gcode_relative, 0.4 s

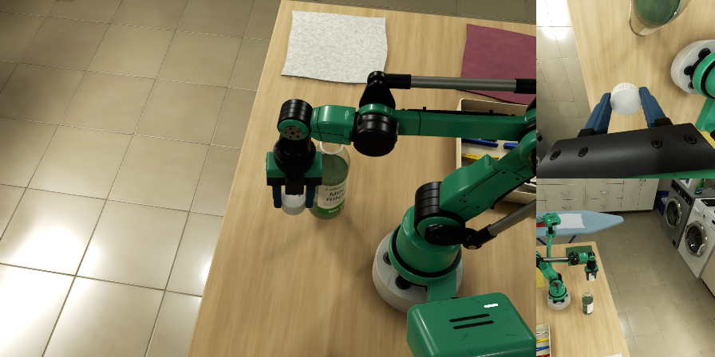R 212 1 1004, 0 0 -100, -98 -17 0, 36. Camera 142 503 1756, 12 -57 -81, -98 -18 -2

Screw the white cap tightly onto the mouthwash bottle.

G91 G1 X-28.6 Y-74.8 Z49.0 A-0.2 B0.0 C19.4 S26.2
